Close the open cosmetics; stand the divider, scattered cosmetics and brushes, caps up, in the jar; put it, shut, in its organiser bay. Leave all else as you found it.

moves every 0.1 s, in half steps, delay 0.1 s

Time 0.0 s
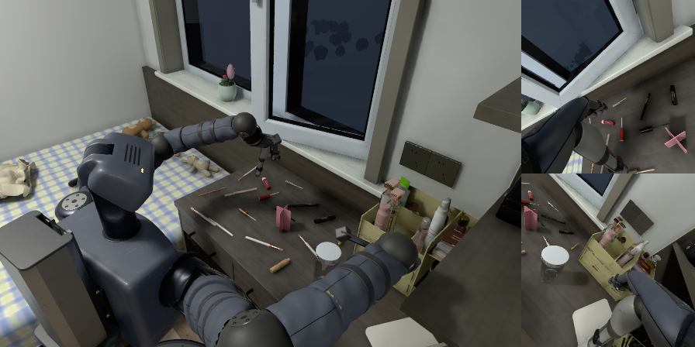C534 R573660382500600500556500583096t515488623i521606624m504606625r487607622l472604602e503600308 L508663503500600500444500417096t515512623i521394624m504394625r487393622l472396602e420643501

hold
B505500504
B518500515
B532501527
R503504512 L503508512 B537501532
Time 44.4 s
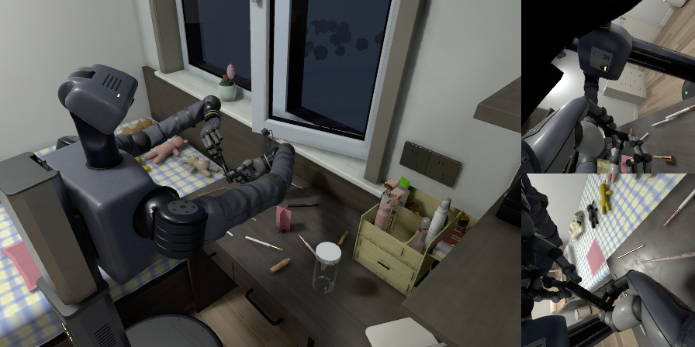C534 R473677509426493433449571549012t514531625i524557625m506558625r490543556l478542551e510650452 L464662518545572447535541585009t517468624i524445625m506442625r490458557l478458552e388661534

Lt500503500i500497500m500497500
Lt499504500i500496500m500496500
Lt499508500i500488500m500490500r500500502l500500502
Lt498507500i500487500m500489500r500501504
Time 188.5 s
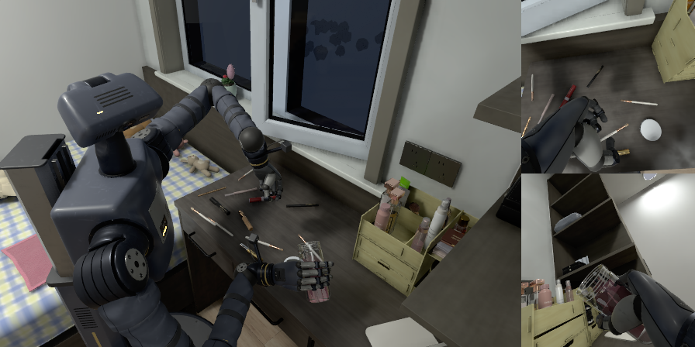C534 R545683412597508522521430432036t515522625i520581627m504563625r487579622l472583609e471701342 L511675469504583444460450423017t517476606i517431608m506457574r490460566l479461559e459614543

Rm500490496r501492499 L459542609520466514500
L460546607526464510500
Rr500504501 L463550606533462509500e466516511
Rt499532492m501489496r499507501 L466554603539460507500e485510504
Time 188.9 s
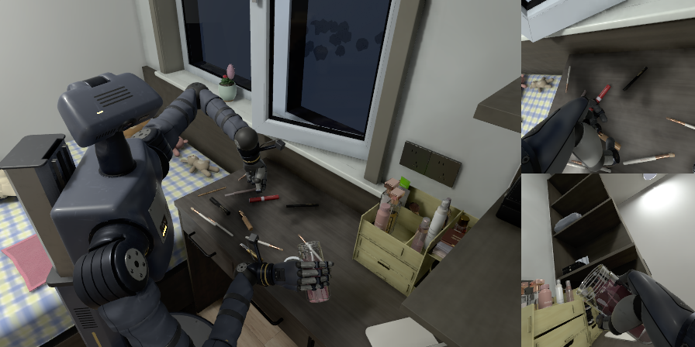C534 R545683412597508522521430432036t515521625i520581627m504564625r488573621l472583609e471701342 L502685494509591460487461409017t517476606i517431608m506457574r490460566l479461559e444620550

Rm501490496r499505500 L474558596543460506500
Rr500498499 L481564586548462506500
Rr501492499 L489560568542470504500
L495552544526484501500
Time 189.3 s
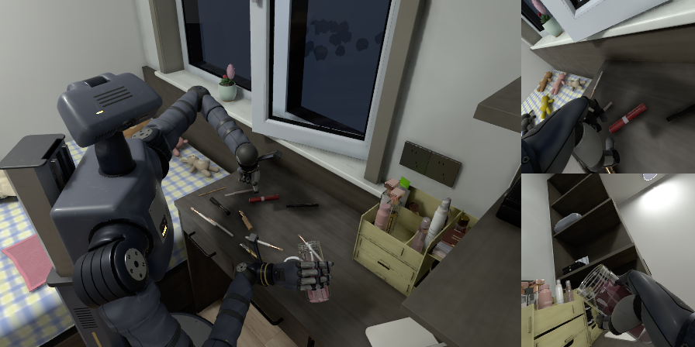C534 R545683412597508522521430432036t515522625i520581627m505564625r487577621l472583609e471701342 L497698515511599493515491401017t517476606i517431608m506457574r490460566l479461559e445623550

Rt499531493r500503501 L498536523513494501500
Rm500489496r499508501
Rm500490497r499505500 L499502502
Rr500498500
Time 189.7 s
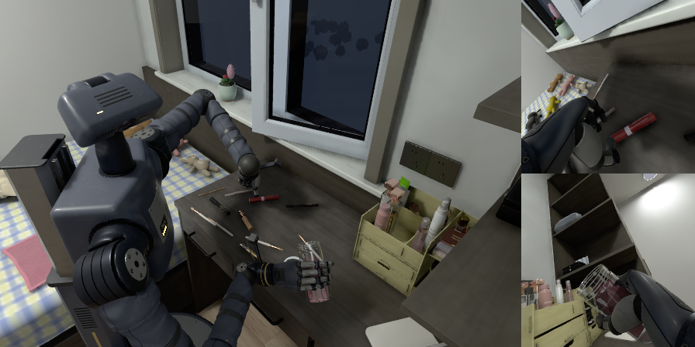C534 R545683412597508522521430432036t515521625i520581627m504564626r487579622l472583609e471701342 L496704520511599502520500402017t517476606i517431608m506457574r490460566l479461559e449625549

Rm500490496r501492499
hold
Rr500503500
Rt499532492m501489496r499507501
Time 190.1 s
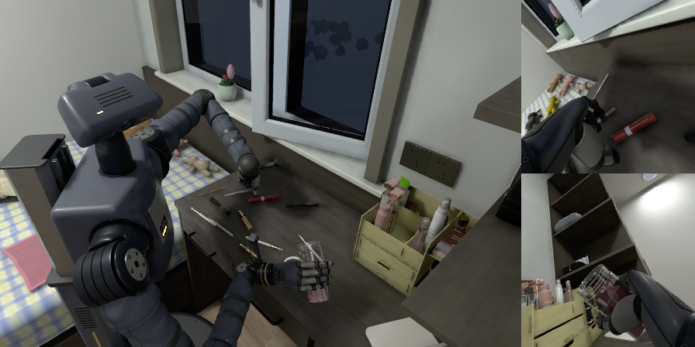C534 R545683412597508522521430432036t515521625i520581627m504564625r488573621l472583609e471701342 L496704520511599502520500402017t517476606i517431608m506457574r490460566l479461559e449625549

Rm501490496r499505501
Rr500498500
Rr501493499
Rr500496499 L498512499
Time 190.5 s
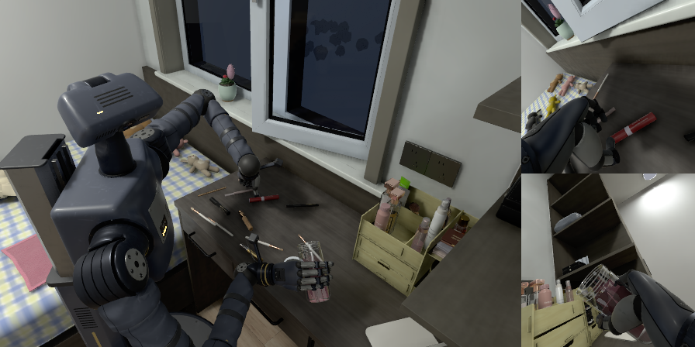C534 R545683412597508522521430432036t515522625i520581627m505564625r487577622l472583609e471701342 L496704520511599502520500402017t517476606i517431608m506457574r490460566l479461559e449625549

Rt499531493r500503500 L499534497
L501546498e515526496
Re504496500 L501548498e511530496
Rr500498500 L498542499e506530496
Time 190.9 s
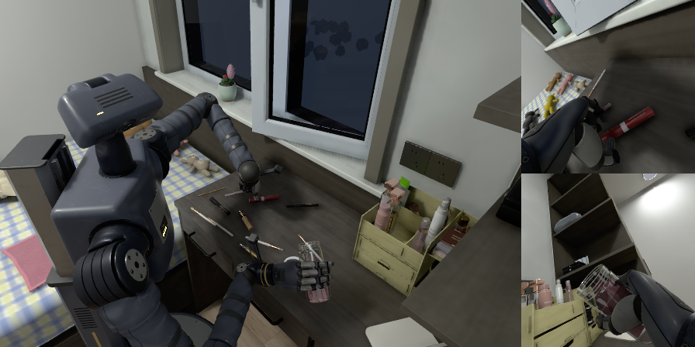C534 R545683412597508522521430432036t515522625i520581627m505564625r488578621l472583609e471701342 L496712519510599502520500402017t517476606i517431608m506457574r490460566l479461559e451628548

Rr500495499 L500532500e506522496
Rr500497500 L500520500e503514497
Rr500503500 Le501506498
L500502500
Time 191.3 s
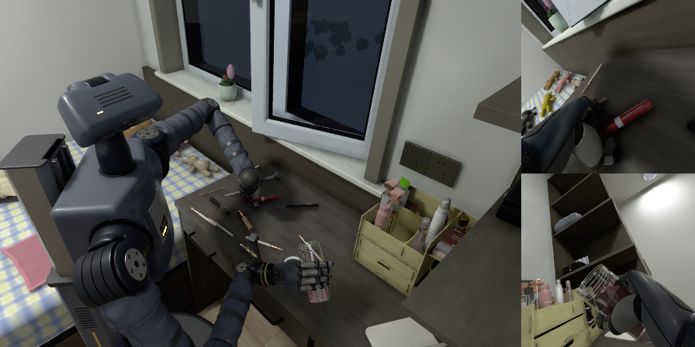C534 R545683412597508522521430432036t515521625i520581627m505564625r488575621l472583609e471700342 L496718519510599502520500402017t517476606i517431608m506457574r490460566l479461559e452633548

hold
Rr500497500 Lt501495500i500505500
Rr500493499
Rr500496500 Li501505500
Rr500504501 Lt500498500i501505500
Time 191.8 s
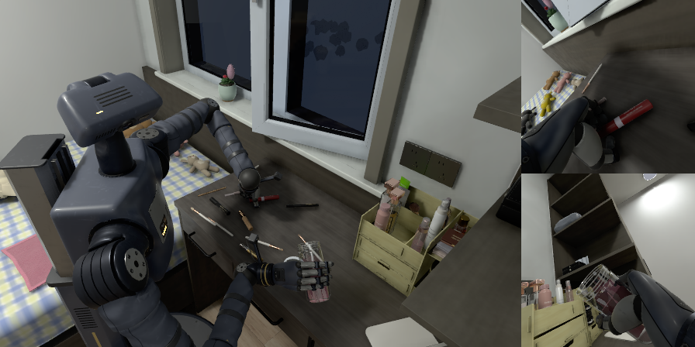C534 R545683412597508522521430432036t515521625i520581627m505564625r488575621l472583609e471700342 L496718519511599502520500402012t517472606i517434608m506457573r490460566l479461559e452633548

Rt499532492m500489496r500507501 Li501505500
Rm500490496r500504500 Lt500498500i500505500
Rr500498499 Lt500497500i499500500
Rr500492499
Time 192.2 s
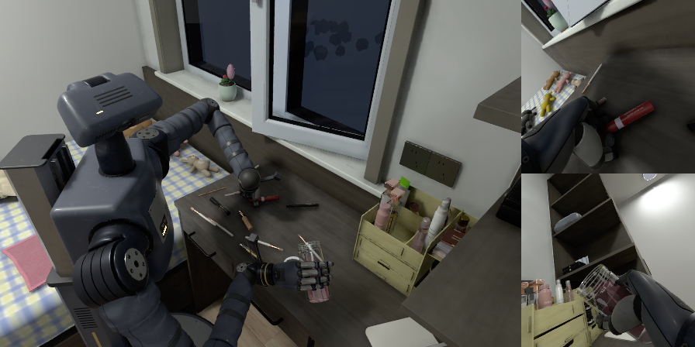C534 R545683412597508522521430432036t515522625i520581627m504563625r488579622l472583609e471700342 L496718519511599502520500402007t517470606i518439608m506457573r490460566l479461559e452633548

Lt501498499i501504498
Rt499531493r500503501 Lt501495497i502509496m500500497r500500497l500500497
Rm500489496r500508501 Lt501492496i502511495l501500497
Rm500490497r500505500 Lm500500497r500500497
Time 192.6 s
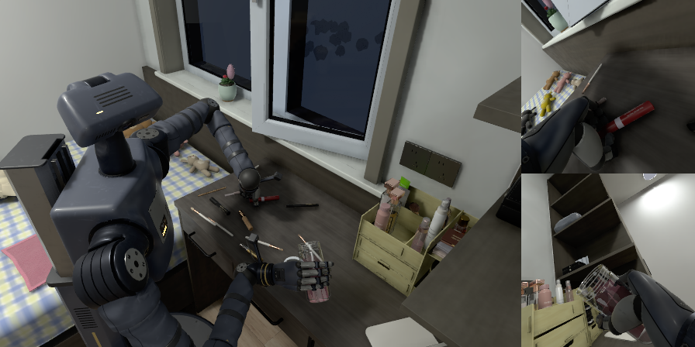C534 R545683412597508522521430432036t515522625i520581627m504564625r488574621l472583609e471700342 L496718519510599502520500402005t518469606i518440608m507457573r490460565l479461559e452633548

Rr500499499 Lt500491496m500500497r500500497l501499498
Rr500492499 Li502509496m500500497l500500498
Lm500500497r500500497l500500498
Rm501490496r500502500 Lm500500497r499500497l500500498
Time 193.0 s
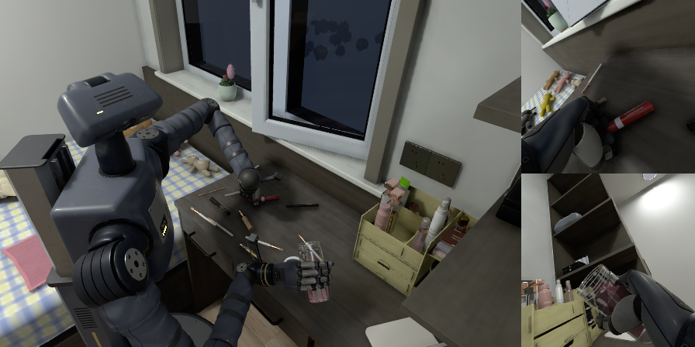C534 R545683412597508522521430432036t515521625i520581627m504564626r488576621l472583609e471700342 L496718519511599502520500402004t518467606i518441608m507457568r491460561l479460555e453633548

Rt499532492m501489495r500507501
Rm500490496r500505501 Li501510495m500500497r500499498l500499498
R503500503r500498500 L500494500
R508500512r500492499 L500484500
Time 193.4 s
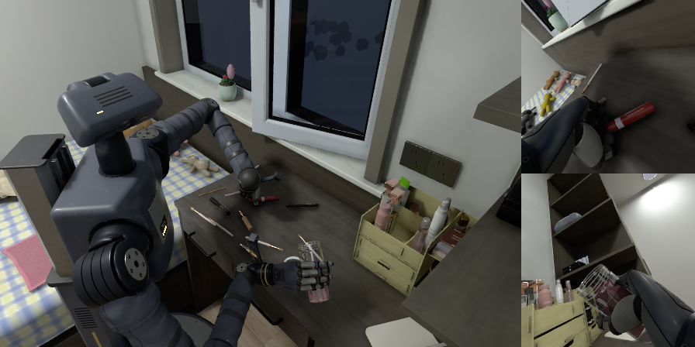C534 R545683412597508522521430432036t515522625i520581627m504563625r487579622l472583609e471700342 L496718519511599502520500402003t518467606i519441608m507457565r490460558l479460553e453633548

R514498522r500496499 L500470500m500499499r500499499l500499499
R519498531r500504500 L500460500
R524500539m501490496r500507501 L509444491501504503500
R527500547r500504501 L526424477504512506500m500499499r499499499
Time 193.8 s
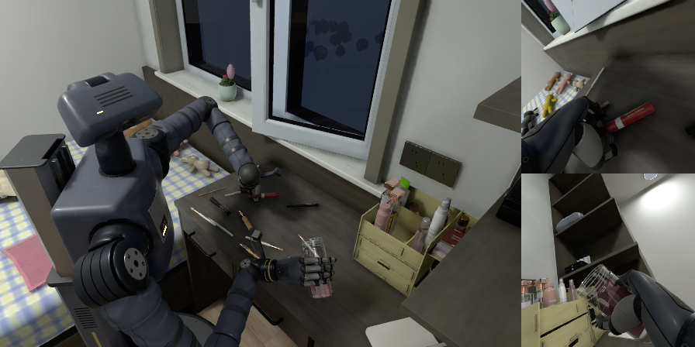C534 R548683416597508521521430432035t515522625i520581627m504563625r487575621l472583609e473700347 L496712519511599502520500402004t517467606i518441608m507456563r490459557l478459552e450631549

R531500552r500494499e506498529 L545412459508526512500e546464481
R533500552e525490557 L557408447511542518500e567454469
R530500551r500498500e525486557 L562408440514550522500e575436455
R526500545r500507501e517486549 L564410437516554523500e575408442
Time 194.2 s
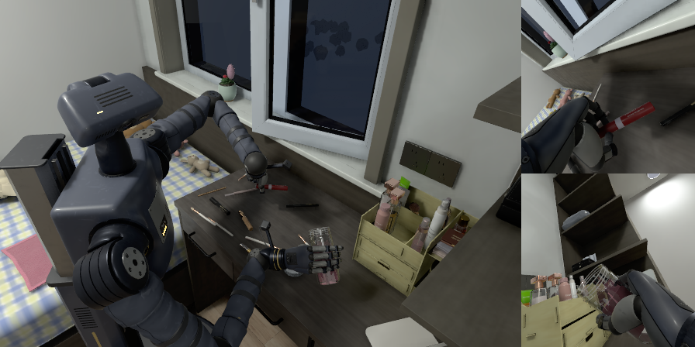C534 R555683427597508522521430432035t515522625i520581627m504563625r487574621l472583609e477699359 L505693511503600506500506400004t517467606i518441608m507455562r490458556l478458551e459624545

R520500533r500505501e511490538 L565412435519558522500e568402432
R514498522e507492527 L566414431519558522500e555406426
R507498514r500493499e505496518 L568418428520560520500e544422428
L566422427520562518500e535438432
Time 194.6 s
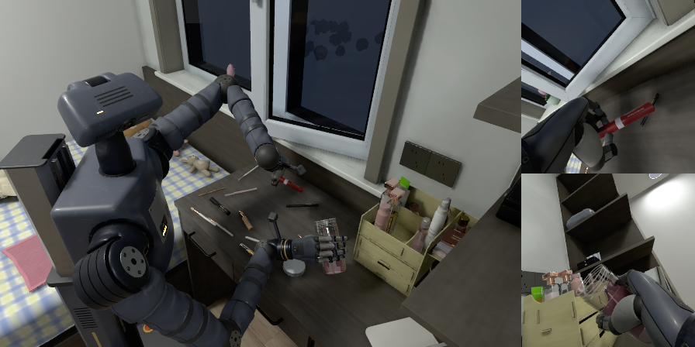C534 R560683435597508521521430431035t515522625i520581627m504563625r487579622l472583609e480697367 L519674498491597521457515411004t517467606i518441608m507455562r490458556l478458551e474604530

R500500500r500500499 L565428424522562519500
Rr500507500 L567430421523562517500
Rr500505501 L567442416524562515500
R500500500r500498500 L564454413523560513500e525470435
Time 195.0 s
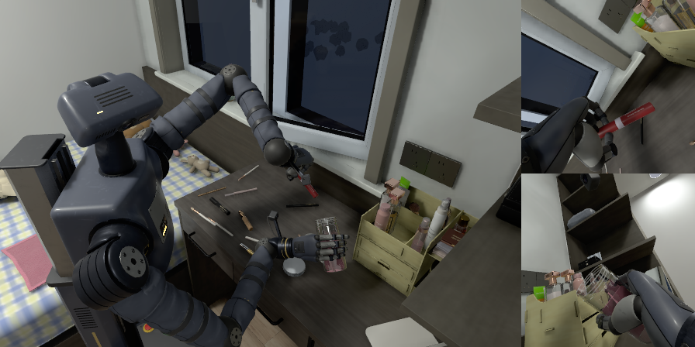C534 R560683436597508522521430432035t515522625i520581627m504563625r487577621l472583609e480697368 L534657481492591541419518444004t517467606i518441608m507455562r490458556l478458551e481592515

Rr500493499 L553474423518546508500e523480440
L535498441512526503500
Rr500503501 L519512463504512502500
Rr500507501
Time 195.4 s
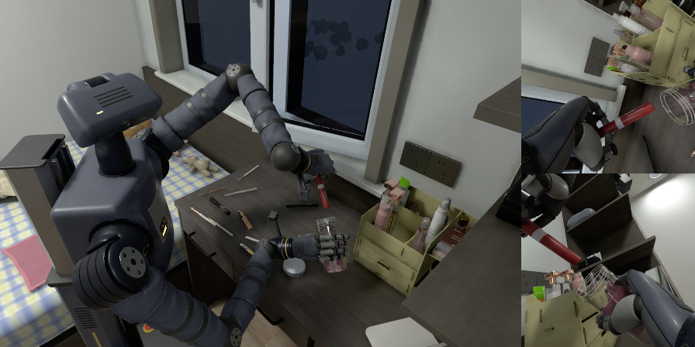C534 R560683436597508522521430432035t515522625i520581627m504563625r487573621l472583609e480697368 L545651465502583555404518477004t517467606i518441608m507455562r490458556l478458551e487588502

Rr500504501 L501502498
Rr500498500 L499500502
Rr501492499
Rr500496499 L500500500
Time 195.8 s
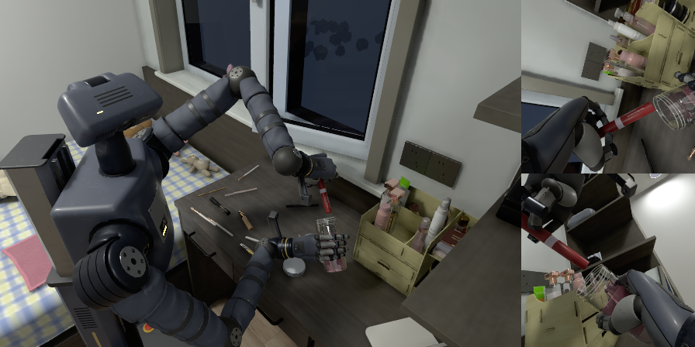C534 R560683436597508522521430432035t515522625i520581627m504563625r487578622l472583609e480697368 L547652463503583555404517479004t517467606i518441608m507455562r490458556l478458551e488589501

Rr500503500
Rr500507501
Rr500504501
Rr500497500
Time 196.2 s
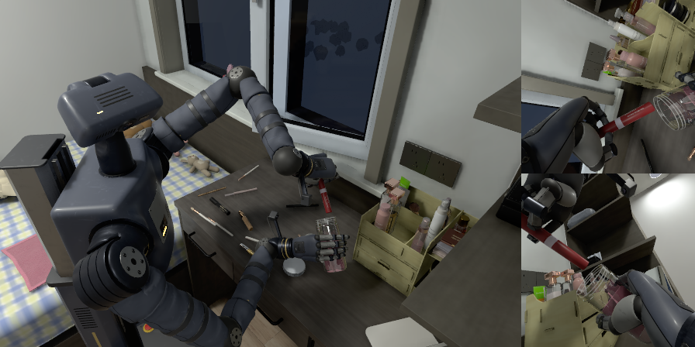C534 R560683436597508522521430432035t515522625i520581627m504563625r488578622l472583609e480697368 L547652463503584555404517479004t517467606i518441608m507455562r490458556l478458551e488589501

Rr500492498
Rr500497499 L497502497504500502500
Rr500504500 L494504493510500502500
Rr500507501 L493508490510500502500
